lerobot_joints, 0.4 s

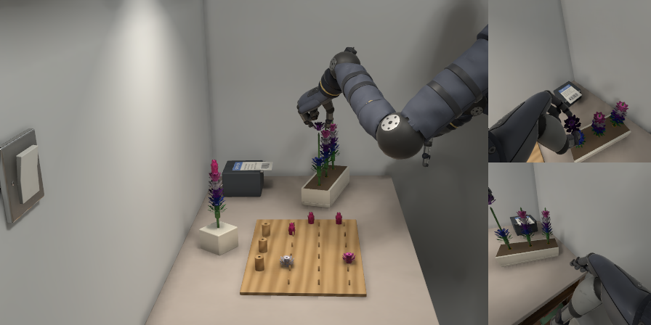R joints -33 18 -24 135 -29 -60 85, 335 -147 104, 34 37 -86, 78 -63 3, 96, tips 15 -12 123, 21 106 124, 4 106 125, -13 107 122, -28 104 102. L joints 45 25 -52 104 34 -70 63, 559 3 227, -4 -42 -91, -100 7 1, 19, tips 15 -23 124, 16 -69 125, 7 -45 63, -10 -42 56, -22 -42 51. Torso joints 772. Camera 115 1601 652, 36 -88 -30, -93 -37 -5
{"right_j1.pos": -33.2, "right_j2.pos": 17.8, "right_j3.pos": -24.1, "right_j4.pos": 135.4, "right_j5.pos": -29.5, "right_j6.pos": -60.3, "right_j7.pos": 84.8, "right_grip.pos": 100, "right_thumb_x.pos": 15.0, "right_thumb_y.pos": -12.1, "right_thumb_z.pos": 123.1, "right_index_x.pos": 21.1, "right_index_y.pos": 105.7, "right_index_z.pos": 124.2, "right_middle_x.pos": 4.0, "right_middle_y.pos": 106.3, "right_middle_z.pos": 125.3, "right_ring_x.pos": -12.5, "right_ring_y.pos": 106.7, "right_ring_z.pos": 121.6, "right_little_x.pos": -28.2, "right_little_y.pos": 104.4, "right_little_z.pos": 102.2, "left_j1.pos": 44.5, "left_j2.pos": 24.8, "left_j3.pos": -52.2, "left_j4.pos": 104.1, "left_j5.pos": 34.1, "left_j6.pos": -70.4, "left_j7.pos": 62.7, "left_grip.pos": 20, "left_thumb_x.pos": 15.3, "left_thumb_y.pos": -23.4, "left_thumb_z.pos": 123.6, "left_index_x.pos": 15.6, "left_index_y.pos": -69.4, "left_index_z.pos": 124.6, "left_middle_x.pos": 6.6, "left_middle_y.pos": -45.1, "left_middle_z.pos": 62.8, "left_ring_x.pos": -10.5, "left_ring_y.pos": -42.4, "left_ring_z.pos": 56.0, "left_little_x.pos": -22.1, "left_little_y.pos": -42.0, "left_little_z.pos": 51.1, "t1.pos": 772.5}

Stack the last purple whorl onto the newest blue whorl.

{"right_j1.pos": -33.2, "right_j2.pos": 17.8, "right_j3.pos": -24.1, "right_j4.pos": 135.4, "right_j5.pos": -29.4, "right_j6.pos": -60.3, "right_j7.pos": 84.8, "right_grip.pos": 100, "right_thumb_x.pos": 14.9, "right_thumb_y.pos": -12.0, "right_thumb_z.pos": 123.1, "right_index_x.pos": 21.1, "right_index_y.pos": 105.6, "right_index_z.pos": 124.3, "right_middle_x.pos": 3.9, "right_middle_y.pos": 106.3, "right_middle_z.pos": 125.3, "right_ring_x.pos": -12.6, "right_ring_y.pos": 106.7, "right_ring_z.pos": 121.6, "right_little_x.pos": -28.2, "right_little_y.pos": 104.3, "right_little_z.pos": 102.2, "left_j1.pos": 43.5, "left_j2.pos": 24.7, "left_j3.pos": -52.6, "left_j4.pos": 102.9, "left_j5.pos": 33.3, "left_j6.pos": -68.8, "left_j7.pos": 62.3, "left_grip.pos": 4, "left_thumb_x.pos": 16.2, "left_thumb_y.pos": -32.9, "left_thumb_z.pos": 121.7, "left_index_x.pos": 16.4, "left_index_y.pos": -60.9, "left_index_z.pos": 122.9, "left_middle_x.pos": 6.6, "left_middle_y.pos": -44.4, "left_middle_z.pos": 62.6, "left_ring_x.pos": -10.7, "left_ring_y.pos": -42.6, "left_ring_z.pos": 55.6, "left_little_x.pos": -21.6, "left_little_y.pos": -42.0, "left_little_z.pos": 51.2, "t1.pos": 772.5}
